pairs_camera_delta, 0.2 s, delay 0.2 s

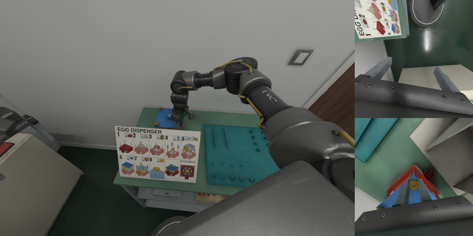R 14 39 774, 0 69 73, -57 59 -57, 23. L -403 97 345, 0 69 73, -39 67 -63, 110. Base. Camera 756, 0 -69 -73

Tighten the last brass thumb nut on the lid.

R: position x=+1 y=+0 z=-1 rotation rx=+0.0 ry=+25.0 rz=+26.5 grip=+15 | L: position x=+0 y=+0 z=-1 | base forward=+0 left=+0 turn_left=+0.0
